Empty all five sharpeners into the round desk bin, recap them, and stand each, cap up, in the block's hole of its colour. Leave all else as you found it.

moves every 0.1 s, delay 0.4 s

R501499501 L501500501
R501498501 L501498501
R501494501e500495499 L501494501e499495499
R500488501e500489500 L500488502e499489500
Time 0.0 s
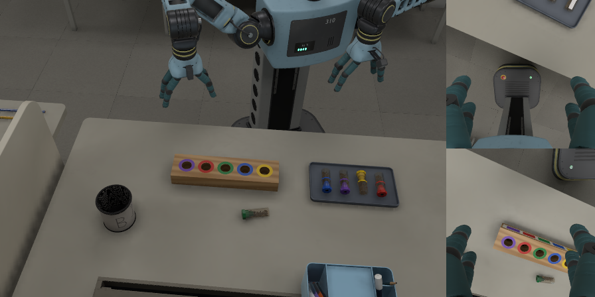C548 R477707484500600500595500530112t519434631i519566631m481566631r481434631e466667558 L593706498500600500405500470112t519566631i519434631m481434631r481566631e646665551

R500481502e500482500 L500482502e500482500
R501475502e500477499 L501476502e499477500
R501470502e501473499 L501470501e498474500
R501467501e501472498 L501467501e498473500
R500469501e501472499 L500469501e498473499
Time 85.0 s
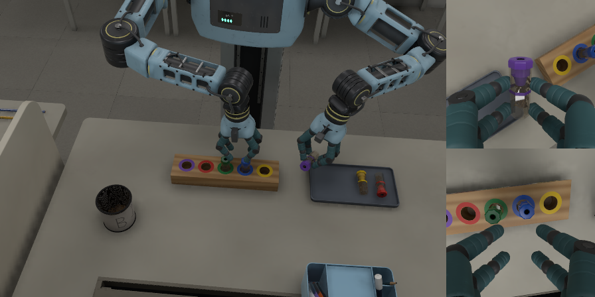C548 R508723447509599494597490477036t519474631i519526631m481523630r481477630e433664486 L553725443468593485424484563017t518516629i519483631m481483630r481516630e630687496

R454491492496513493500i500501500 L442494491483518508500
R455491492496513493500 L442494491483517508500
R457491493496513493500 L443495491482517507500
R458491493496512493500e473499529 L443495491482516507500
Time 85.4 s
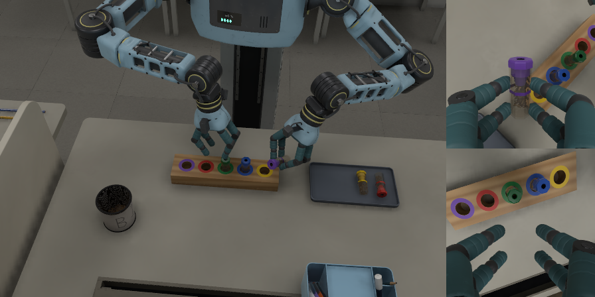C548 R493717444515598485590480462035t519474631i519526631m481526631r481475631e419663494 L534723439455587479442489580017t518516629i519483631m481483630r481516630e620696489

R460491493496512493500e476497528 L443495491481516507500
R460491493497511493500 L443495491481515507500
R461492493497511493500 L443495490480515506500e466506487
R462492493497511492500 L444495490480514506500
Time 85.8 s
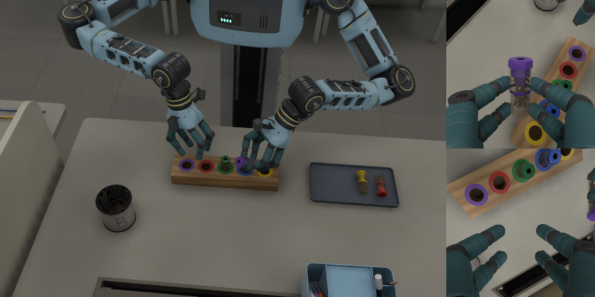C548 R479714441521595478581471450035t519474631i519526631m481526631r481474631e408664504 L514722436443578474460501592017t518516629i519483631m481483630r481516630e608702484

R464492494497510492500 L444495490479514506500
R465492494497510493500 L444496490478513506500
R466492494497509493500 L444497489478512506500
R467492494498509493500 L444498488478511505500
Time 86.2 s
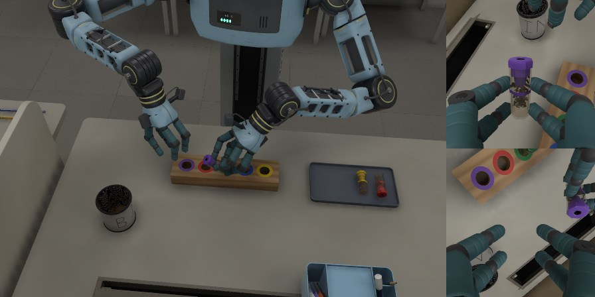C548 R465711438526592472572462441036t519474631i519526631m481526631r481474631e401663513 L494720432433568469476520595017t518516629i519483631m481483630r481516630e596705479

R468493494498509493500 L445499487478511505500
R470493495498509493500 L445500486477510505500
R471493495498508493500 L446502484476509505500
R472493495498508494500 L447504483476508505500
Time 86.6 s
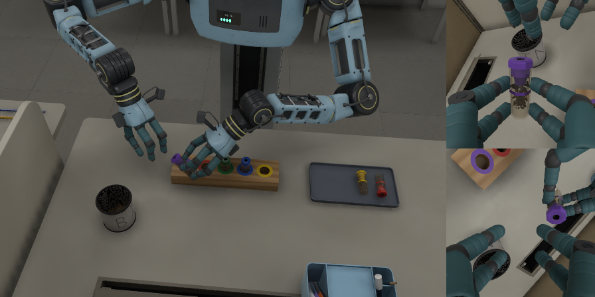C548 R454709435530589465561454435036t519474631i519526631m481526631r481474631e397663521 L475718428424555465489541590017t518516629i519483631m481483630r481516630e584706476

R473493495498507494500 L447506482476508505500
R474494495499507494500 L449508480476507504500
R475495496499507494500 L453509479477506504500
R476494496499507494500 L463508482481504503500
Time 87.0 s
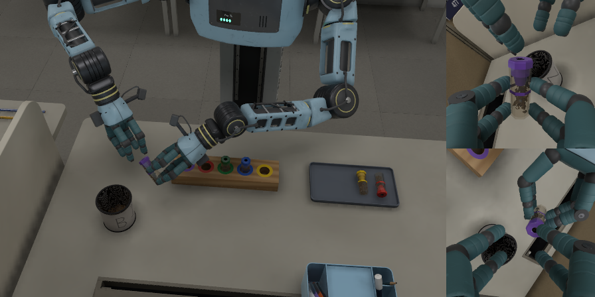C548 R443707433534586461550448431036t519474631i519526631m481526631r481474631e395663526 L455718423417542462496563578017t518516629i519483631m481483630r481516630e569704474

R477494496498506494500 L475505486483503501500
R478495496499506494500 L489502490472506492500
R480496496499505495500 L497501494456510483500
R481496495499505495500 L501500498444513475500
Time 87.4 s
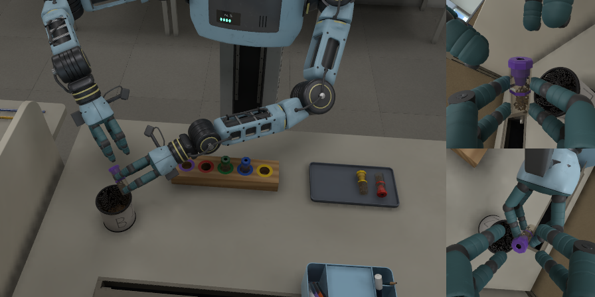C548 R434705431537582457540444427036t519474631i519526631m481526631r481474631e394664529 L437720417412527461499581559017t518516629i519483631m481483630r481516630e553696473

R481497494499505495500 L502499500439515472500
R482499494499505495500 L502499501437515471500
R484500494499505496500 L502499501437516471500
R487503493499504496500 L502500502437516471500
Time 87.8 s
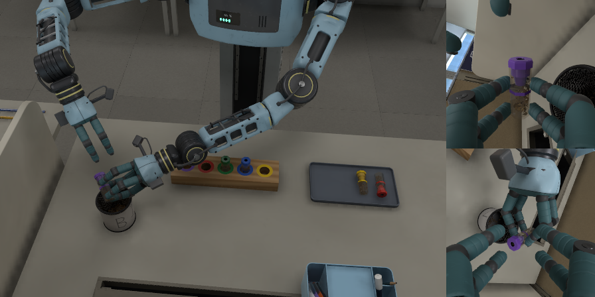C548 R426704430539579453532441426036t519474631i519526631m481526631r481474631e393664531 L432721414411522459512596525017t518516629i519483631m481483630r481516630e547691472

R490504492499504496500 L502499501440515472500
R494507491 L502499501455511479500
R498508491500502498500 L502499501472507487500
R501508492 L502499501489502495500
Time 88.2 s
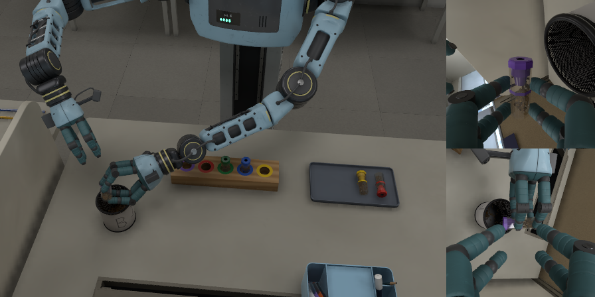C548 R420703427541577450524439425036t519474631i519526631m481526631r481474631e394665531 L432721414411522459541578453017t518516629i519483631m481483630r481516630e547691471

R503508493500501499500e503501492 L502499501503499502500
R504507495 L501499501523494511500
R504506496 L501499501542490520500
R505506497 L501499502555486526500
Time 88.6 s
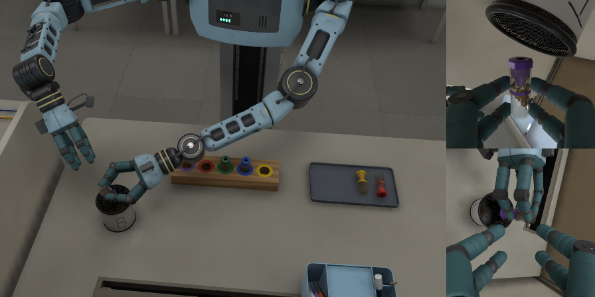C548 R418706424542575449520437424036t519474631i519526631m481526631r481474631e394666529 L432721414411522459546536419017t518516629i519483631m481483630r481516630e547690471

R505505497 L502499502561485528500
R505504497 L502499502562485529500
R504504497 L502499501563485529500
R503503498 L501499501562484529500
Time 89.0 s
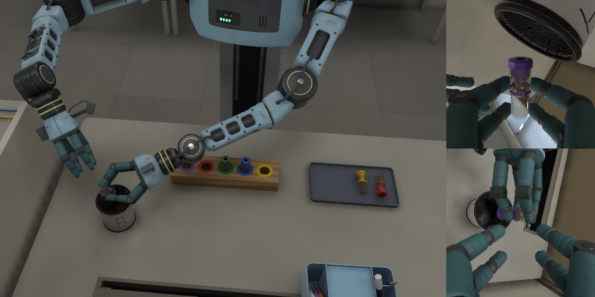C548 R419708422543575449519437424036t519474631i519526631m481526631r481474631e395666527 L432721414411522459545562436017t518516629i519483631m481483630r481516630e547691472

R503502499 L501499501562484529500
R502501500 L501499502562485529500
L502498502559486528500
L502499502542490520500
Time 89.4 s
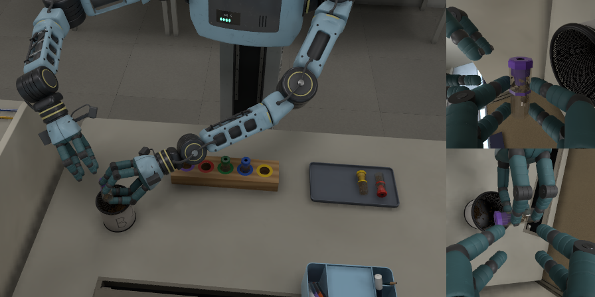C548 R420710420543575449519437424036t519474631i519526631m481526631r481474631e396667526 L432721414411522459523597504017t518516629i519483631m481483630r481516630e547691472

L502499502523494510500
hold
hold
hold
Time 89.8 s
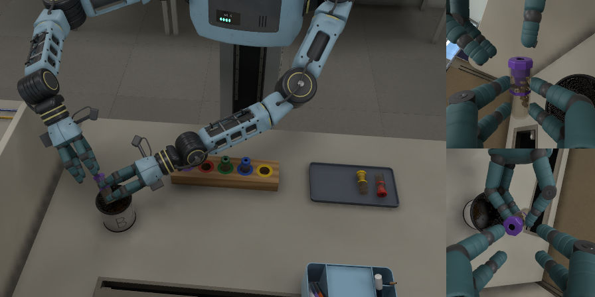C548 R420711420542575449519437424036t519474631i519526631m481526631r481474631e396667525 L432721413411522459487573567017t518516629i519483631m481483630r481516630e547692473

hold
hold
R502499501
R503499501 L503498503
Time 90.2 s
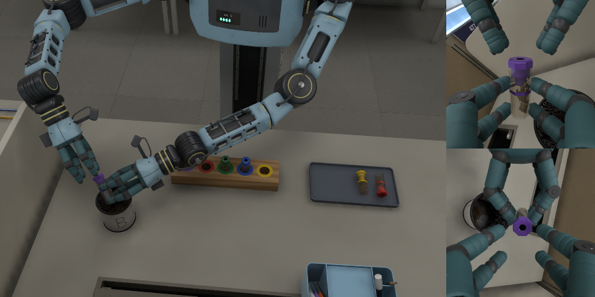C548 R420711420542575449519437424036t519474631i519526631m481526631r481474631e396667525 L432721414412523459481563576017t518516629i519483631m481483630r481516630e547693473

L504498503
R503499501
hold
hold
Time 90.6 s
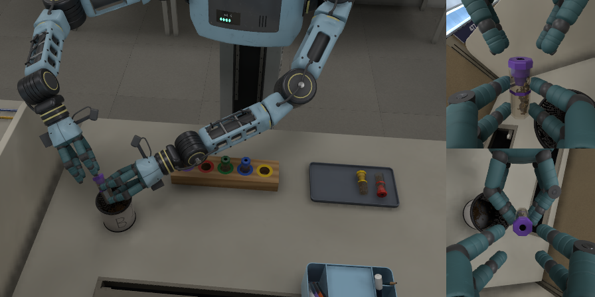C548 R420711420542575449519437424036t519474631i519526631m481526631r481474631e396667525 L432721413412523459481563575017t518516629i519483631m481483630r481516630e547693473

hold
hold
hold
hold
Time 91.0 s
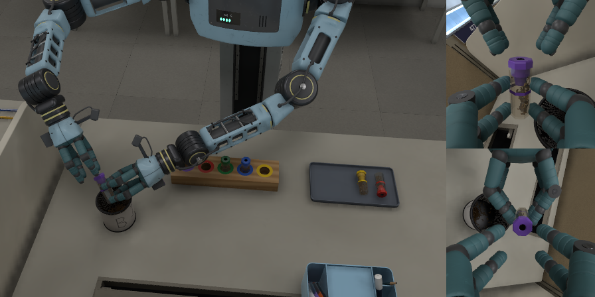C548 R421711420542575449519437424036t519474631i519526631m481526631r481474631e396667525 L433721414412523459481563575017t518516629i519483631m481483630r481516630e548694473

hold
hold
hold
R501499500
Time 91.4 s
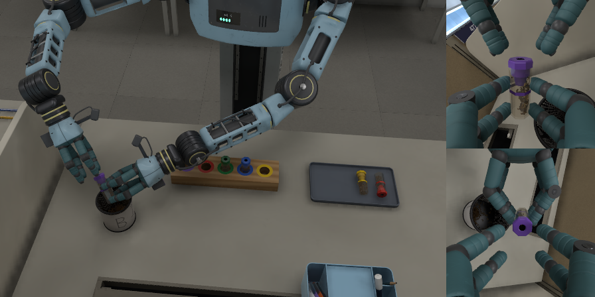C548 R421711420542575449519437424036t519474631i519526631m481526631r481474631e396667525 L433721414412523459481563575017t518516629i519483631m481483630r481516630e548694473

R503503496
R505506493
R506508492
R505507494
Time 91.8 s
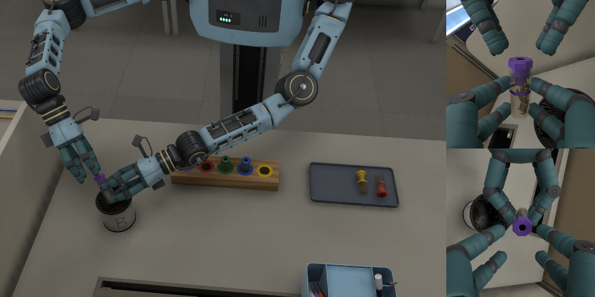C548 R421711420542575449519437424036t519474631i519526631m481526631r481474631e396667525 L433721414412523459481563575017t518516629i519483631m481483630r481516630e548694473

R504504497499500500500
hold
hold
Rt500505500i500493500m500494500r500506500
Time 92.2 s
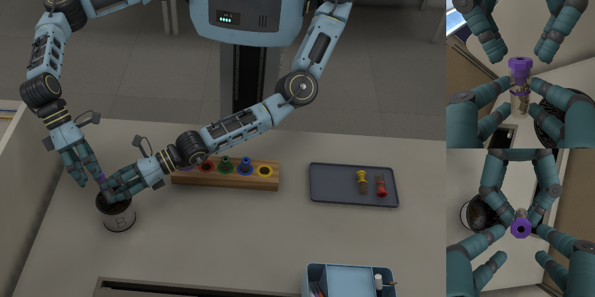C548 R422713418543575449519437424036t519474631i519526631m481526631r481474631e397668523 L433721414412523459481563575017t518516629i519483631m481483630r481516630e548694473

Rt500511500i500487500m500488500r500512500
Rt500511500m500488500r500512500
Rt500504499i500493498m500493498r500507498
Rt500516493i500474487m500477489r500523488
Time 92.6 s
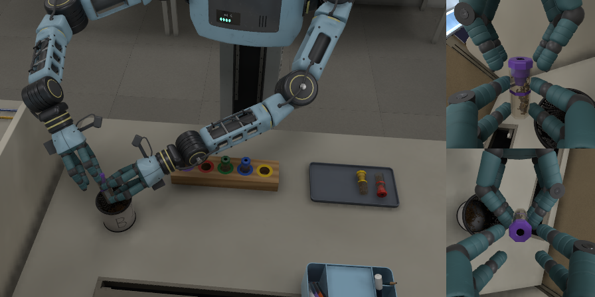C548 R422714417543574448519437425034t519475631i519525631m481526631r481475631e397669522 L433721414412523459481563575017t518516629i519483631m481483630r481516630e548694473

Rt500528483i500458470m500463473r500537473
Rt500533478i500453461m500461466r500539466
R499496503t500532480m500468473r500532473
R497492505t500534479i500452460m500466471r500533471
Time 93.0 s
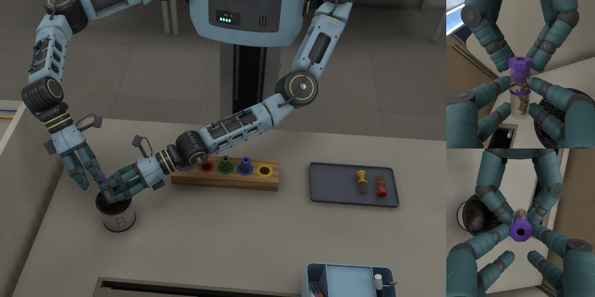C548 R422714417543574448519437425021t519481631i519519632m481515630r481486630e397669522 L433721414412523459481563575017t518516629i519483631m481483630r481516630e548694473

R495487509m500467472r500533472
R492483511t499534480 L503500501
R491480514
R490479515501500500500 L501498502496501499500
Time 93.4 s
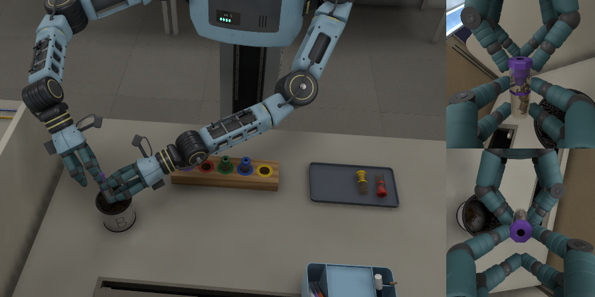C548 R422714417543574448519437425018t519483629i519517631m481505625r481496625e397668523 L433721414411522459481563575017t518516629i519483631m481483630r481516630e547694474

R489480518503505499500 L501498502479505491500
R489482521506511498500 L502498502460510482500
R490486521508516497500 L502499502445514475500
R493489519508518496500 L502498502439515472500
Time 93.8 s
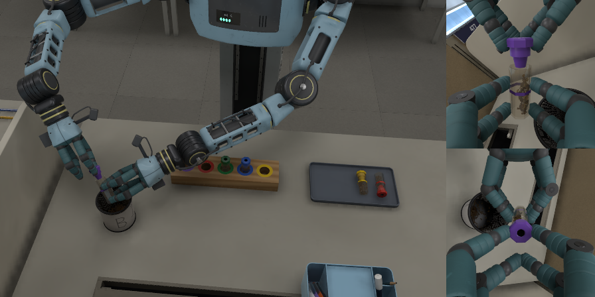C548 R419709421542574448518437425018t518483629i519517631m481505626r481496625e395666527 L433721414412522459481563575017t518516629i519483631m481483630r481516630e548694473

R495494516508518496500 L502499502437516471500
R496497515508518496500 L502499502437516470500
R497498514508518496500 L502499501436516470500
R497498514507519496500 L501499501436516471500
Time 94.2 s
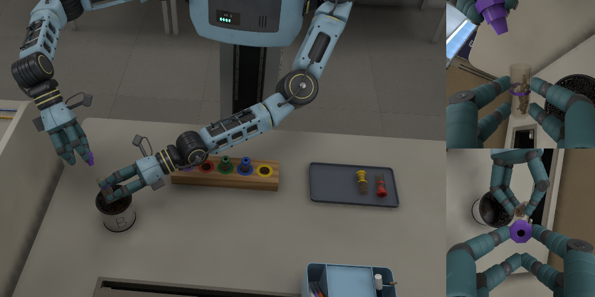C548 R415703427538576448507441419018t518483629i519517631m481505626r481496625e393663533 L433721414411522459504591541017t518516629i519483631m481483630r481516630e548692472

R497498513507519496500 L501499501436516471500
R497498513506518496500 L501499502440515472500
R498499509504513497500 L501499502457510480500
R500499505
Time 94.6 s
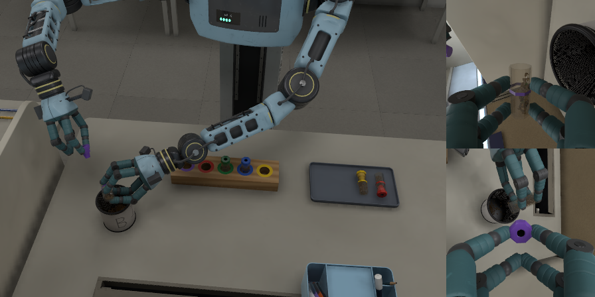C548 R413702432530580448487449415018t518483629i519517631m481505626r481496625e392662538 L433721414411522459537587467017t518516629i519483631m481483630r481516630e548691471

L502499501491502496500
hold
hold
hold
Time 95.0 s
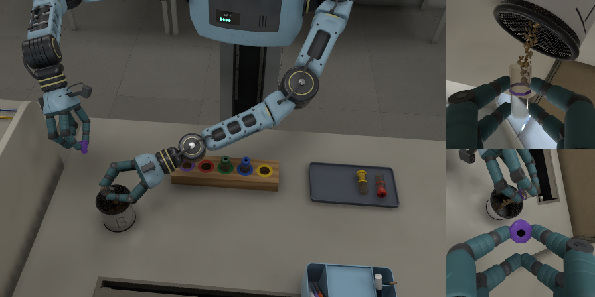C548 R412702435524582447469455416018t518483629i519517631m481505626r481496625e392661541 L433721414411522459546538420017t518516629i519483631m481483630r481516630e548690471

Rt501533480i499451459 L501499501
R501499501
hold
hold
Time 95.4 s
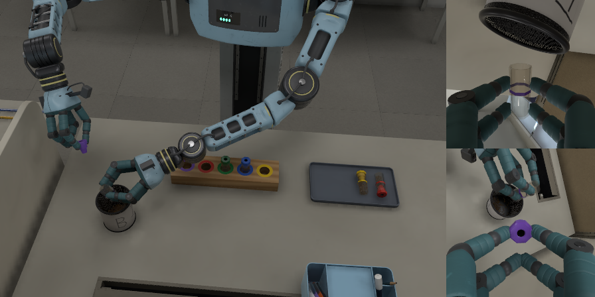C548 R412702435523582447468456416018t518483629i519517631m481505626r481496625e392661541 L433721414411522459546533418017t518516629i519483631m481483630r481516630e548690471

hold
hold
hold
R503499500 L502499501521495510500
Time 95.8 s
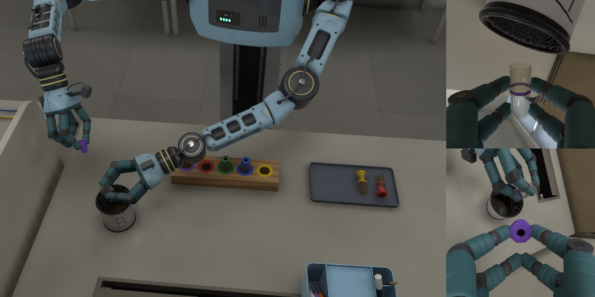C548 R412702435524582447468456416018t519483629i519517631m481505626r481496625e392661541 L433721414411522459546533418017t518516629i519483631m481483630r481516630e548690471

R505499497 L502499501541490519500
R508499494 L501499501557486526500
R510499491 L501499501562484529500
R511500488 L501499501564484530500
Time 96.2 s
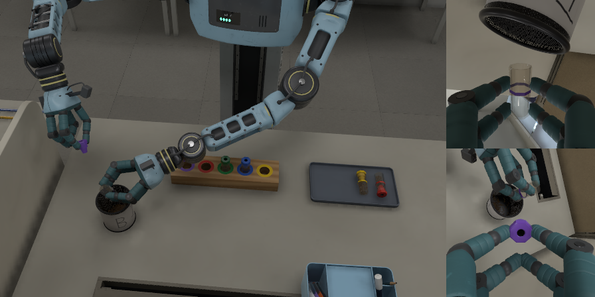C548 R412702435523582447468456416018t519483629i519517631m481505626r481496625e391661541 L433721414411522459546534418017t518516629i519483631m481483630r481516630e548690471

R512502486e503500482 L502499501564484530500
R513504486 L502499501563484530500
R513506485 L502499501563484530500
R513509486 L501498502563484530500
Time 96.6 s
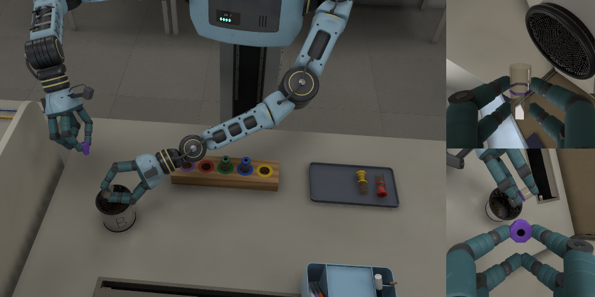C548 R414702433524582448468456416018t519483629i519517631m481505626r481496625e392662537 L433721414412522459538585465017t518516629i519483631m481483630r481516630e548691471

R511511487 L501499502560485528500
R510513488 L501499502543490520500
R508514489t500533481i499451458 L502499502523495511500
R506514491 L502499502508498504500
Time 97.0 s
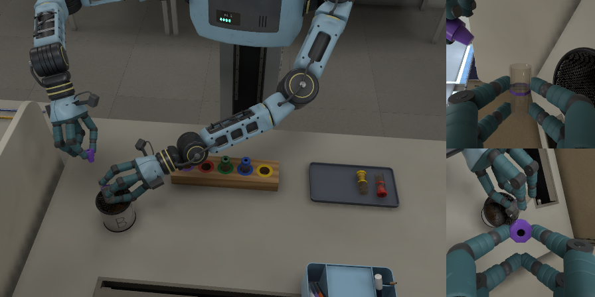C548 R418704428524582448468456416018t519483629i519517631m481505626r481496625e393662532 L433721414412522459505592538017t518516629i519483631m481483630r481516630e548693473

R504512493
R503510495
R502508496500500501500
R503505496499497502500
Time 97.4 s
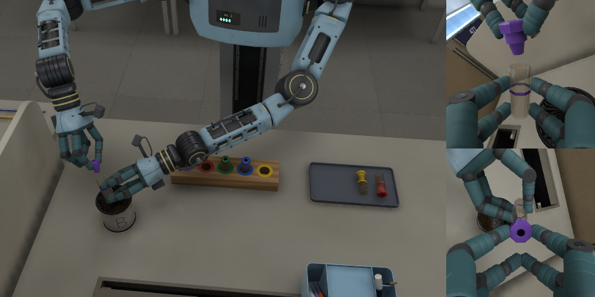C548 R421709423524582448468456416018t519483629i519517631m481505626r481496625e395664528 L433721414411522459481564575017t518516629i519483631m481483630r481516630e548694473

R503503497498493505500
R503500497496488508500
R503498497495484510500
R504497497495482512500
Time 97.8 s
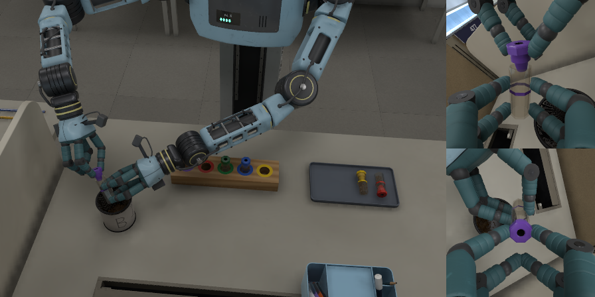C548 R421712421523582448468456416018t519483629i519517631m481505626r481496625e395665526 L433721414411522459481563575017t518516629i519483631m481483630r481516630e548694474

R504497497495481512500
R503497497494480510500
R502498497493479506500
R501500497493480502500
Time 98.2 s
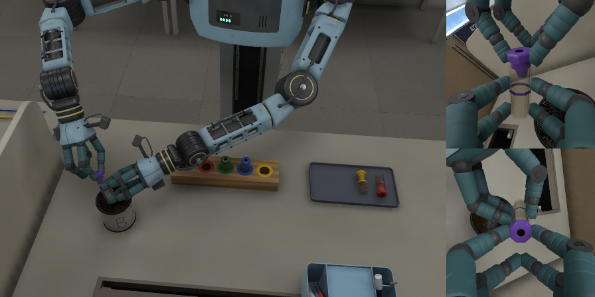C548 R422713420523582447484450415018t519483629i519517631m481505626r481496625e396666524 L433721414411522459481563575017t518516629i519483631m481483630r481516630e548694474

R500502496493483498500
R500505496494486494500
R501505496495489492500e503505494 L501498502
R501504497497493494500e503504494
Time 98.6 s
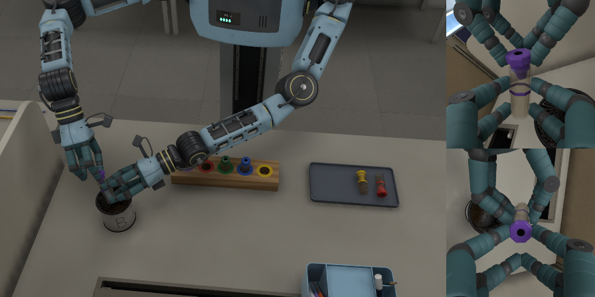C548 R422712419527581448509444418018t519483629i519517631m481505626r481496625e396666523 L433721414411522459481563575017t518516629i519483631m481483630r481516630e548694473

hold
hold
hold
hold
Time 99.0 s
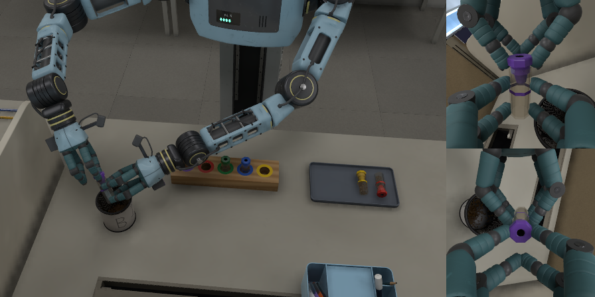C548 R422714417541575448518438424018t519483629i519517631m481505626r481496625e397668522 L433721414411522459481563575017t518516629i519483631m481483630r481516630e548694474

hold
hold
hold
hold
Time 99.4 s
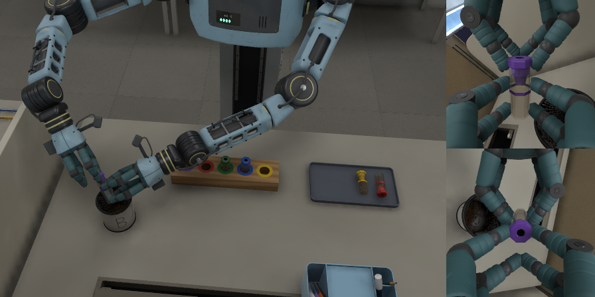C548 R422714417543574448519437425018t519483629i519517631m481505626r481496625e397669522 L433721414411522459481563575017t518516629i519483631m481483630r481516630e548695474

hold
Rt500530484i499454463m500469475r500531475
Rt500514495i500475488m500484491r500516491
Rt500499500i500501500m500501500r500499500
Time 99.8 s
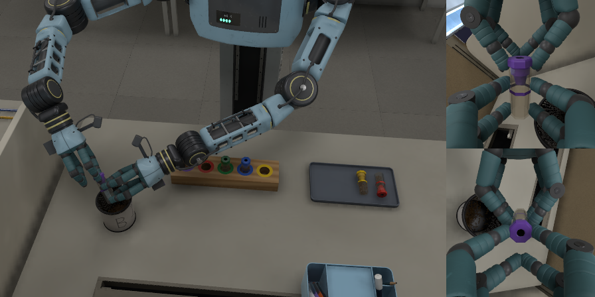C548 R422714417543574448519437425018t519483629i519517631m481505626r481496625e397669522 L433721414411522459481563575017t518516629i519483631m481483630r481516630e548695474

Rt500498500i500503500m500502500r500498500
Rt500496500i500504500m500504500r500496500
Rt500495500i500506500m500510502r500489502
Rt499493501m500512504r500487504
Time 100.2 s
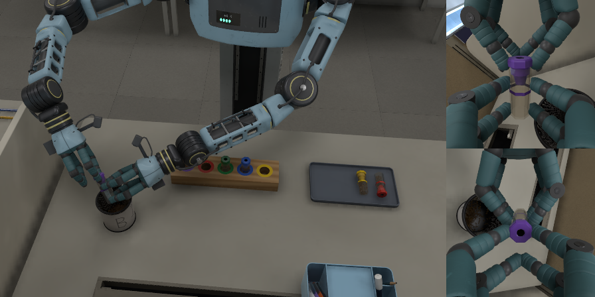C548 R422714417543574448519437425019t519482630i519517631m481506626r481495626e397669522 L433721414411522459481563575017t518516629i519483631m481483630r481516630e548695474

Rt499497501i500503500m500512504r500487504
Rm500509503r500490503
R499495504
R496490507m500504501r500496501
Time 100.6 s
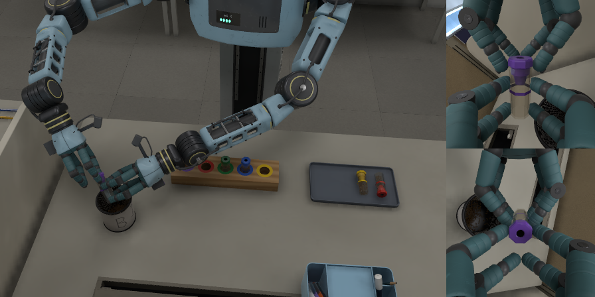C548 R422714417543574448519437425029t519477630i519523631m481512627r481489627e397669522 L433721414411522459481563575017t518516629i519483631m481483630r481516630e548695474

R495489508
R497491506
R499495504
hold
